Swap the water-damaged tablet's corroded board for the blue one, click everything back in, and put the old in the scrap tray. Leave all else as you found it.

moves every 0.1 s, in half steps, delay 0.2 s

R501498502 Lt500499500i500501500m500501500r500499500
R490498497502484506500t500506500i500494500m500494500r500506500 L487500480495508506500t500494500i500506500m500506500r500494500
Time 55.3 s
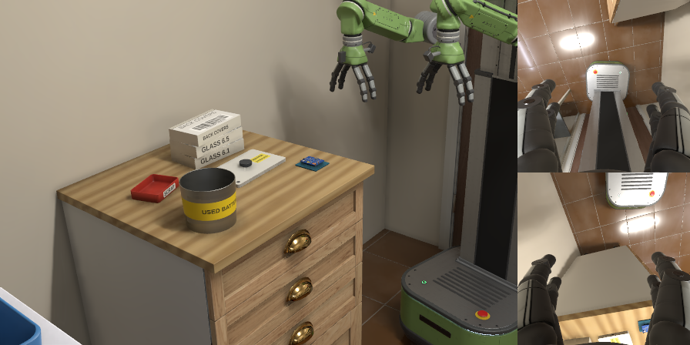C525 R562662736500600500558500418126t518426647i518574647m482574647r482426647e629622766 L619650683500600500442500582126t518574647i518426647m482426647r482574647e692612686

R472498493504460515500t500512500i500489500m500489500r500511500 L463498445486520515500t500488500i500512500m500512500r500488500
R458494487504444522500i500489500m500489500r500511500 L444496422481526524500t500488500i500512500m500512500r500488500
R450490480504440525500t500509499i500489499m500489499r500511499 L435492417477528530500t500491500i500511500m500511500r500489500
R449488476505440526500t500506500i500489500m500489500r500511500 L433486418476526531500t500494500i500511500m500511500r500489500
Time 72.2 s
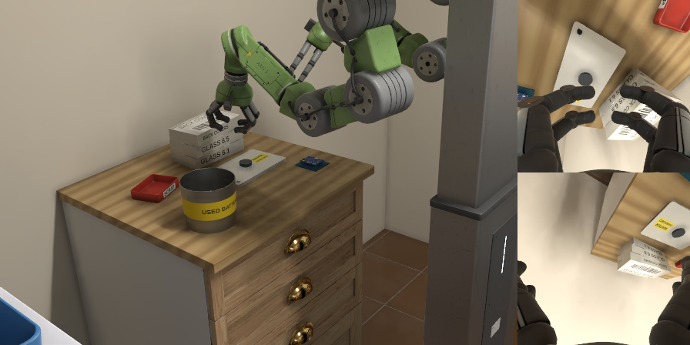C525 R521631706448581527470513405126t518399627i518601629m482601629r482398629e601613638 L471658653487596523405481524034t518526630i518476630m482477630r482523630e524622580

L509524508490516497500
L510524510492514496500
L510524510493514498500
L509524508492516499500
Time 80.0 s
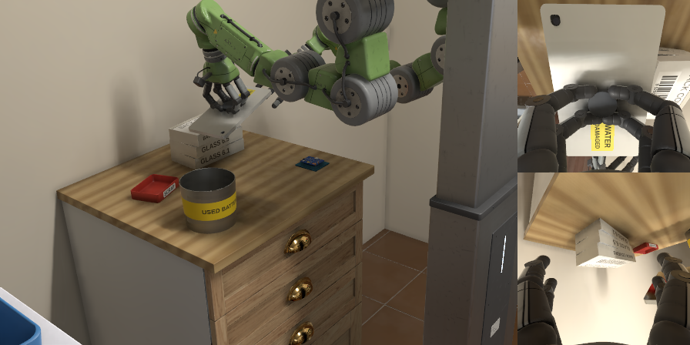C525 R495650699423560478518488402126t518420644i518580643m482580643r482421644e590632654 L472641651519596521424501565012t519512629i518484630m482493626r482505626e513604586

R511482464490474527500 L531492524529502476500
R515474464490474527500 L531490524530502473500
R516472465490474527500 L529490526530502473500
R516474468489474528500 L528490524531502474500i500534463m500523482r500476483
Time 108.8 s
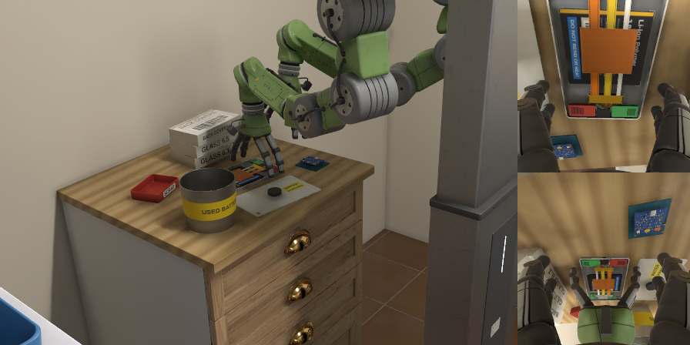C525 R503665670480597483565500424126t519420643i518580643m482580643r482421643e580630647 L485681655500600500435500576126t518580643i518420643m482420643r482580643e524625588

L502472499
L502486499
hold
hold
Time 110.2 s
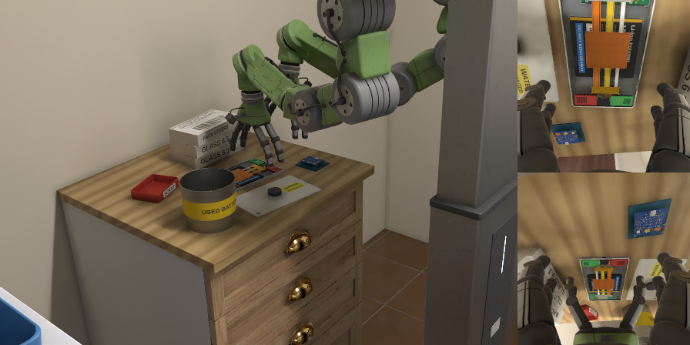C525 R503665670480597483565500424126t519420643i518580643m482580643r482421643e580630647 L485676655500600500435500576126t518577645i518423645m482423645r482577645e524623588

hold
hold
hold
Rt500491495i500510495m500487503r500513503
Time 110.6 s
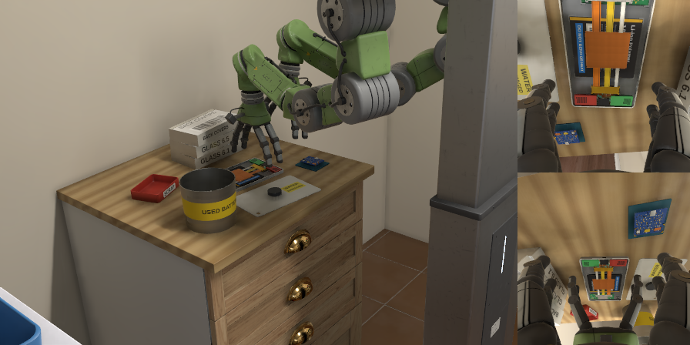C525 R503665670480597483565500424126t519420643i518580643m482579643r482421643e580630647 L485676655500600500435500576126t518574647i518426647m482426647r482574647e524623588

Rm500481505r500519505
Rm500481505r500519505
Rm500483502r500517502
Rm500487501r500513501
Rm500489499r500511499
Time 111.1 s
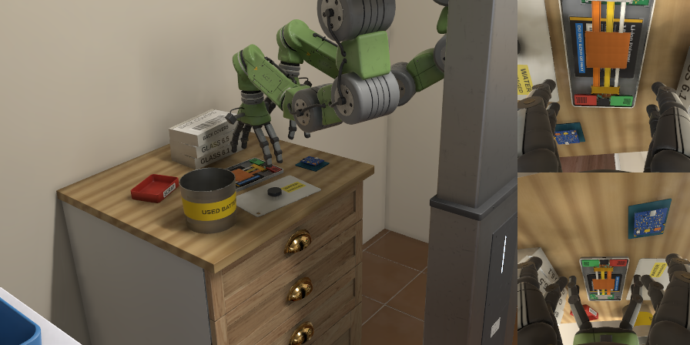C525 R503665670480597483565500424126t519411638i518589639m482557648r482443648e580630647 L485676655500600500435500576126t518574647i518426647m482426647r482574647e524623588

Rm500491499r500509499
hold
hold
hold
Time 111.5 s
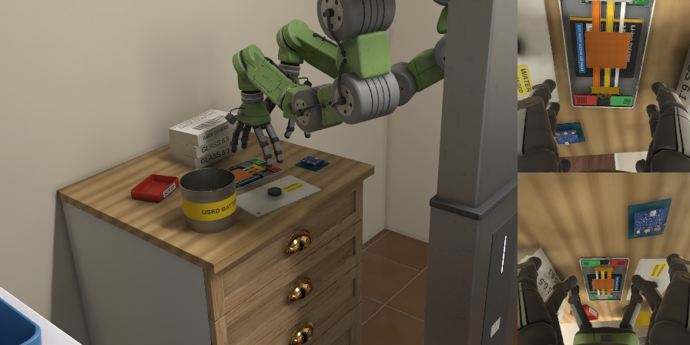C525 R503665670480597483565500424126t519411638i518590639m482547647r482454647e580630647 L485676655500600500435500576126t518574647i518426647m482426647r482574647e524623588

hold
L502480499t500497500i500503500m500503500r500497500
L502462499t500492500i500508500m500508500r500492500
L502450499t500489500i500512500m500512500r500489500
L502452499t500490500i500511500m500511500r500489500
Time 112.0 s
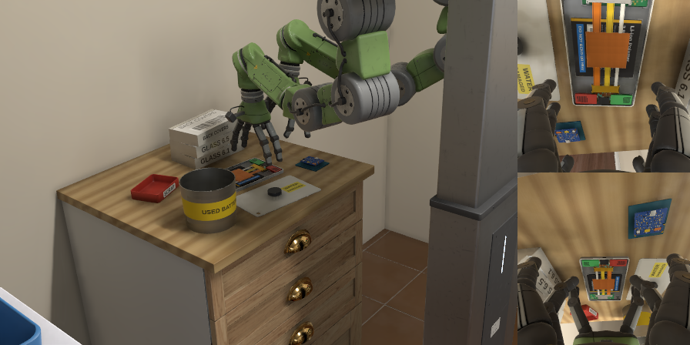C525 R503665670480597483565500424126t519411638i518590639m482546647r482454647e580630647 L485671655500600500435500576121t518568647i518432647m482431647r482569647e524621588

L502450499t500492500i500511500m500511500r500490500
L502450499t500494500i500511500m500511500r500490500
L500448497t500495500i500511500m500511500r500490500
R496502495 L498446497t500495500i500511500m500511500r500490500
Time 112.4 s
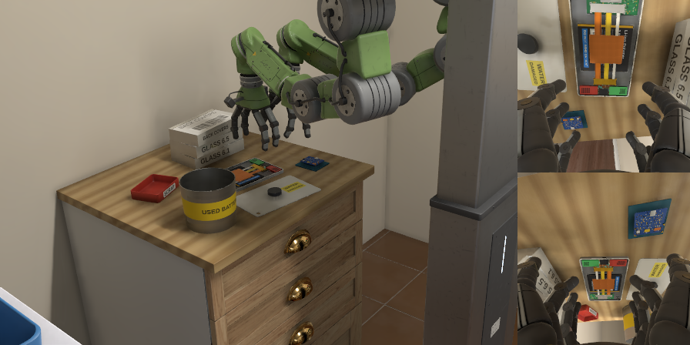C525 R503665670480597483565500424126t519411638i518590639m482546647r482454647e580630647 L485662655500600500435499576099t518559647i518443647m482443647r482557647e523616589

R477522480 L494452495t500493499i500511497m500511497r500489499
R456542461500502500500 L491462492t500492499i500511493m500511493r500489495
R443554451 L486476488t500492499i500507495m500507495r500489491
R440554450501502502500 L481486484500502500500t500492498i500505494m500505494r500494494
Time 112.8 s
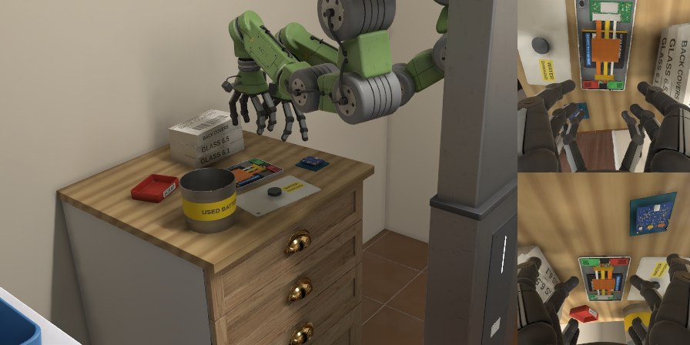C525 R497670665480597483564500423126t519411638i518590639m482546647r482454647e577631646 L484652654500600500435499576074t518549646i518459643m482459643r482542645e522611590

R440556450501502502500 L473492478t500491494r500497495
R445552454 L468496474500502500500t500492493i500501499m500501499r500501500
R466542468500502503500 L468500474t500489501i500515495m500516495r500484495
R489530486 L470502477500502500500t500501501i500500499m500500499r500500499
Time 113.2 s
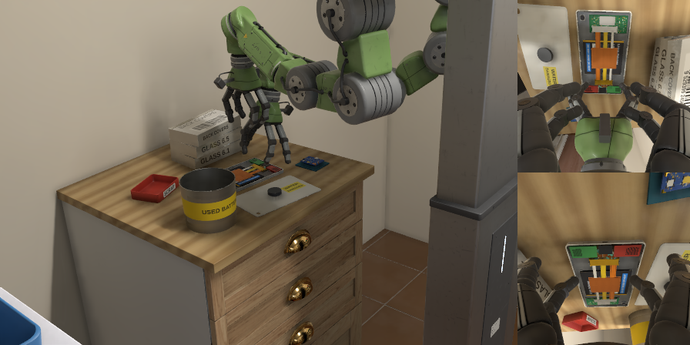C525 R486681657481597484564500423126t519411638i518590639m482546647r482454647e571633644 L478651650500600500436500577061t518540641i518463639m482463639r482538639e520610588

R502520499 L480508483t500497498i500503499m500503499r500496499
R503514500 L486518488t500486492i500514495m500513495r500486495
R503514500 L491532492t500500496i500495501m500495501r500505501
R504520499m500497500 L492542493498500501500i500493501m500493501r500507501
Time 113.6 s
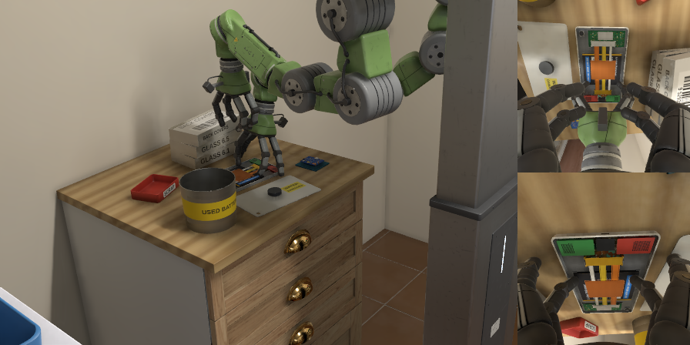C525 R484685655479596483563500422126t519411638i518590639m482547647r482454647e570633643 L473653646500600501437500578048t518533640i518469637m482469637r482530637e519612587

R504526499m500496500 L495550496
R504530499m500494501r500498500 L499552498
R504530499502500496500m500492502 L500550500
Rm500490503r500497501 L498550501
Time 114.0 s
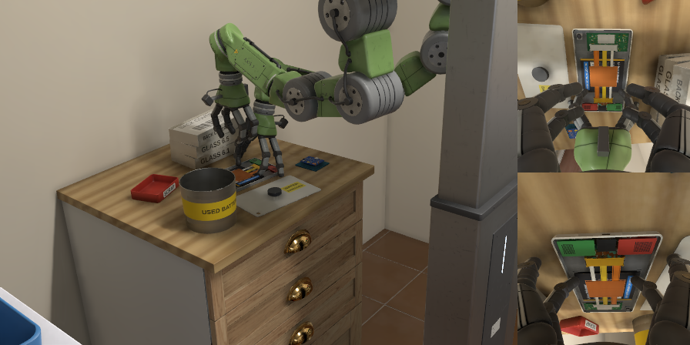C525 R483685655477596483563501422126t519411638i518590639m482549645r482455646e570634644 L473664645500600500437500578058t518537638i518463638m482463638r482537638e519617587

L497548500
L497548500
L497548500
L498548501
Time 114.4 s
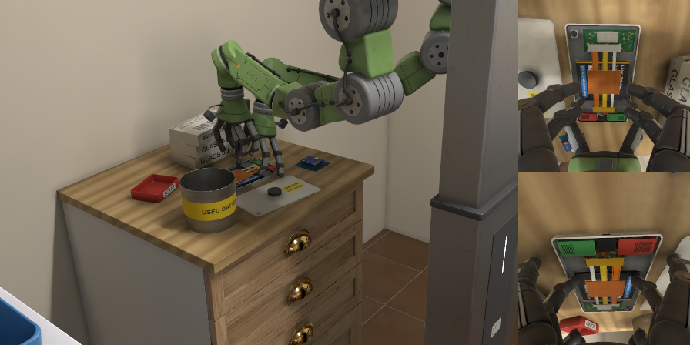C525 R483685655478596482563500423126t519411638i518590639m482548646r482455646e570633644 L473674645500600500437500578059t518537638i518463638m482463638r482537638e519622586

L497546502
L497544500
L497530500
hold
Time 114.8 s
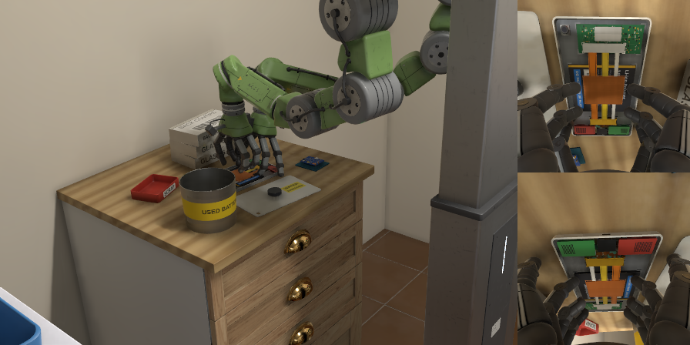C525 R483685655478596482563500423126t519411638i518590639m482548646r482455646e570633644 L473682645500600500437500578059t518537638i518463638m482463638r482537638e520626586

R506530498
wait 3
L496502501
L494502502
hold
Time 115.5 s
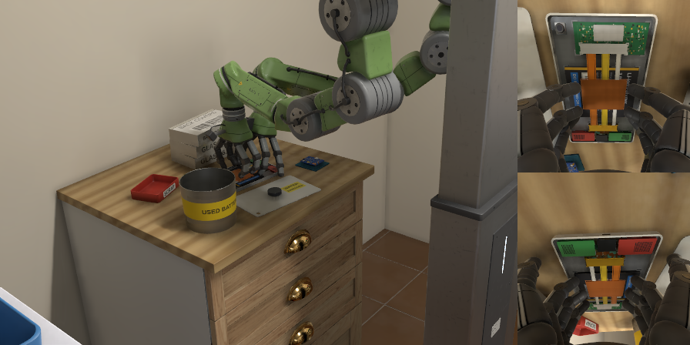C525 R483685655478596482563500423126t519411638i518590639m482548646r482455646e570633644 L473683645500600500437500578059t518537638i518463638m482463638r482537638e520626585

hold
hold
L499506498
L499512498500498497500
L500514500
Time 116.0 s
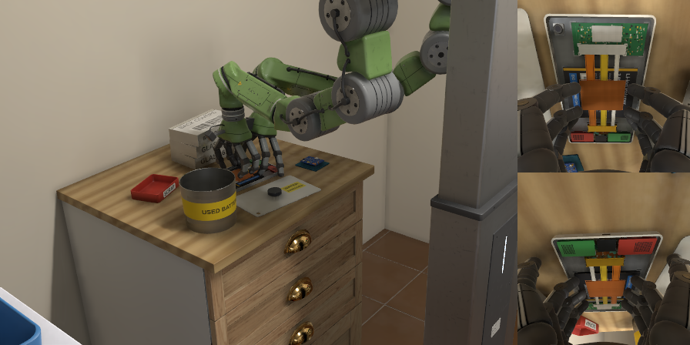C525 R483685655478596482563500423126t519411638i518590639m482548646r482455646e570633644 L472684646500600500437500578059t518537638i518463638m482463638r482537638e520626586

L498512501500498500500
L498510501
L498510501
L499512498
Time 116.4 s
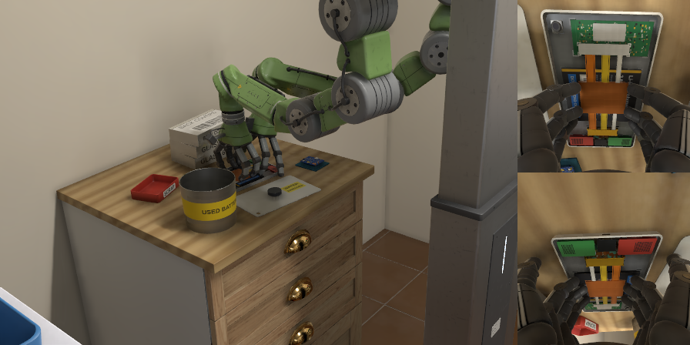C525 R483685655478596482563500423126t519411638i518590639m482548646r482455646e570633644 L472686645500600500436500577059t518537638i518463638m482463638r482537638e520627585

L499514498
Lt500501500
hold
hold
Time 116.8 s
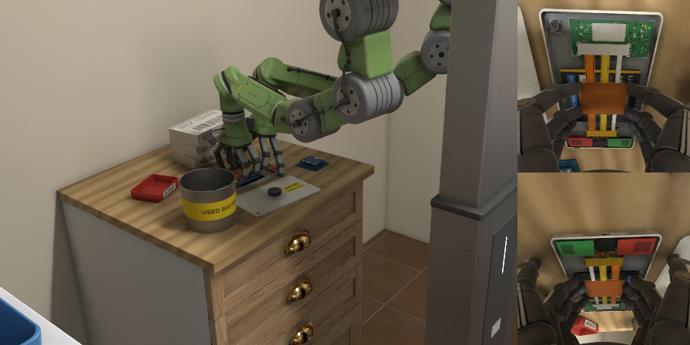C525 R484685655478596482563500423126t519411638i518590639m482547646r482454646e570633644 L472686646500600500436499577058t518537638i518462637m482462637r482537638e520627585

Lt500496495i500505493m500505493r500495493
Lt500495493
Lt500495494i500505494m500505494r500495494
Li500506497m500506497r500495497
hold
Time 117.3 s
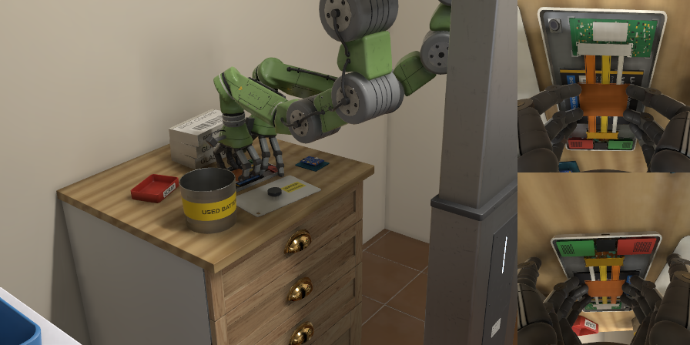C525 R484685655478596482563500423126t519411638i518590639m482548646r482454646e570634644 L472688645500600500436500577054t518534632i518464632m482464632r482535632e520628585

Lt500497499
Lt500495499
Lt500496502r500494499
Lt500495501i500509498m500509498r500492498
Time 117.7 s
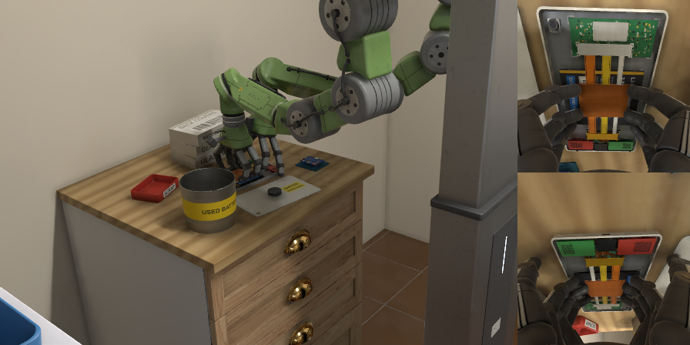C525 R484685655478596482563500423126t519411638i518590639m482548646r482454646e570633644 L472687645500600500436500577055t518535633i518464632m482464632r482535632e520628585

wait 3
L498500501
L498496501
L498492501
L497488502
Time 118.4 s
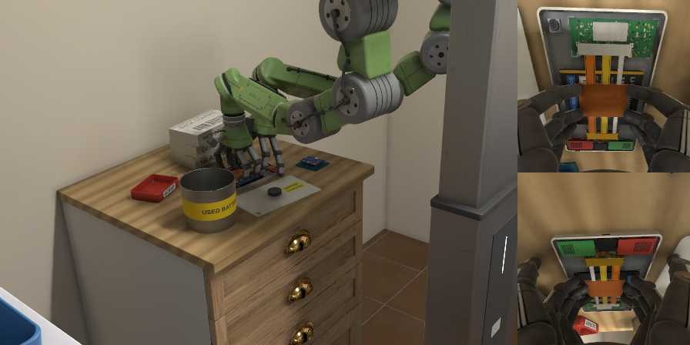C525 R483685655478596482563500423126t519411638i518590639m482548646r482455646e570633644 L473687645499600500436500577055t518536633i518465632m482465632r482535633e520628585

L497484502
L497484500
L499494498
L498494501
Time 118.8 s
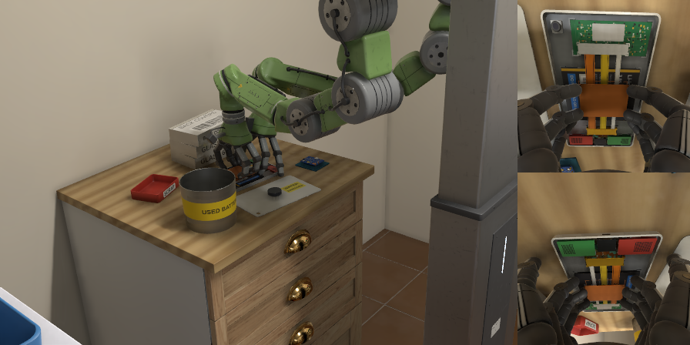C525 R483685655478596482563500423126t519411638i518590639m482548646r482454646e570633644 L472685645500600500436500577055t518536634i518465633m482465632r482535633e520627585

L498490501
L497482500
L497484500
L497492500
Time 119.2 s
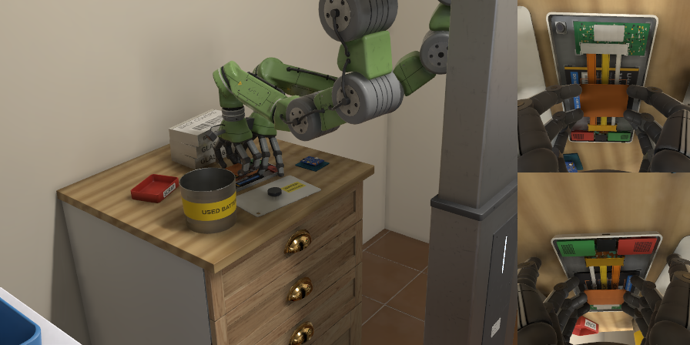C525 R483685655478596482563500423126t519411638i518590639m482548646r482454646e570633644 L472682645500600500436500577055t518536634i518465633m482465632r482535633e520626585

hold
hold
L497474500
L493448498499496498500
L484448489500482500500
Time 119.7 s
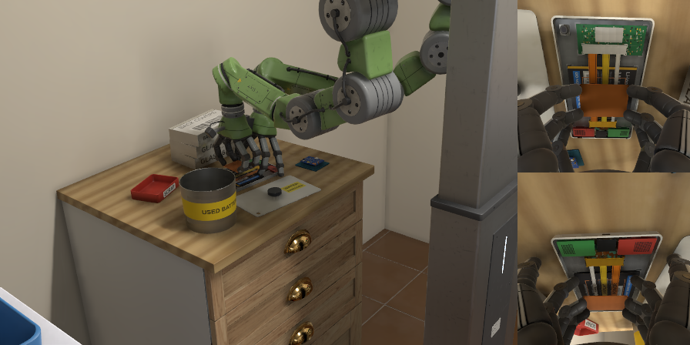C525 R483685655478596482563500423126t519411638i518590639m482548646r482455646e570633644 L472681645500600500436500577055t518536634i518465633m482465632r482535633e520625585

L477468480500470500500
L465482466499462498500
L453488458499460498500
L443494451499460498500
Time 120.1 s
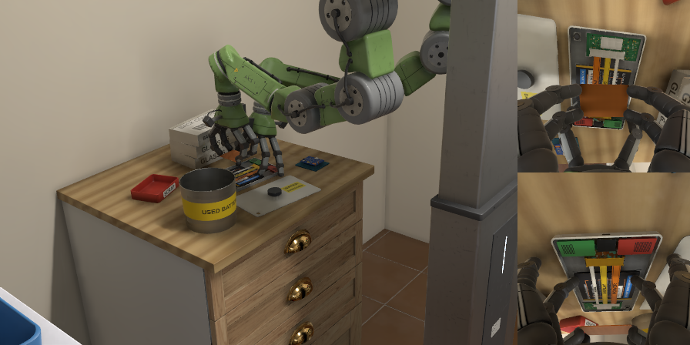C525 R483685655478596482563500423126t519411638i518590639m482548646r482454646e570633644 L468671641500600500423500564055t518536634i518465633m482465632r482535633e518621585

L439498446500460500500
L443498448500460500500
L450502453498462501500
L452502456498462501500
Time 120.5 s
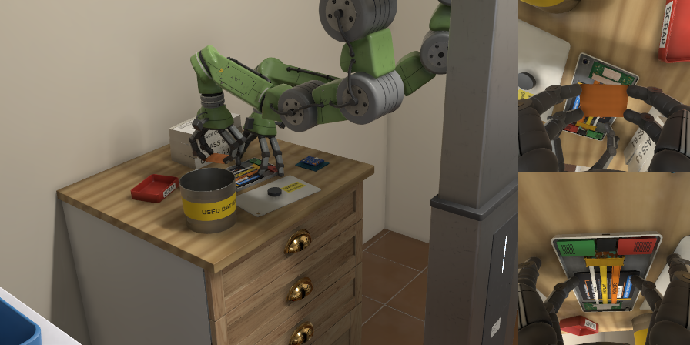C525 R483685655478596482563500423126t519411638i518590639m482548646r482454646e570633644 L458670632501600500409500542055t518536634i518465633m482465632r482535633e514619582

L453502458498460501500
L453500458500460500500
L452502459500462500500
L453502458500462500500
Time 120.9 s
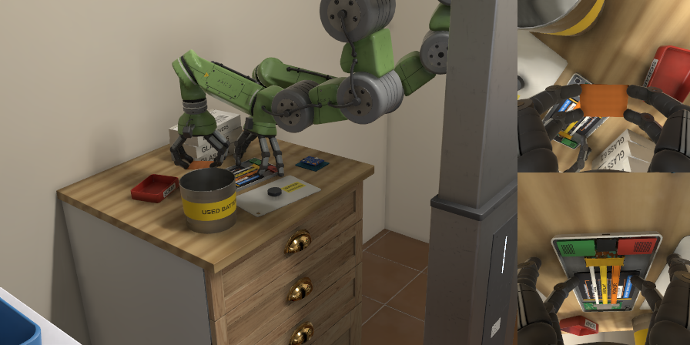C525 R483685655478596482563500423126t519411638i518590639m482548646r482454646e570633644 L449670622500600500401500515055t518536634i518465633m482465632r482535633e510618580

L453502458498460501500
L453502458498460501500
L450500457498460501500
L447502453500462500500
